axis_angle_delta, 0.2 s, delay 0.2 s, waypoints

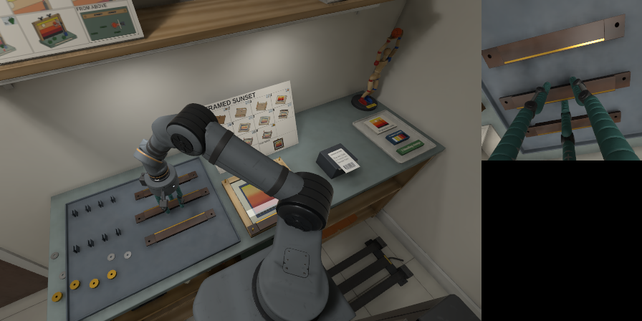R 518 181 29, 0 0 -100, -51 86 0, 48. Base. Head -26 50. Camera 10 136 825, 57 -28 -77, -43 -90 0

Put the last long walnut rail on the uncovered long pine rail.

position: -2.8 -2.7 5.5; rotation: -0.01 0.02 -1.00 16.9; gripper: 3.9
head: 0.8 0.1
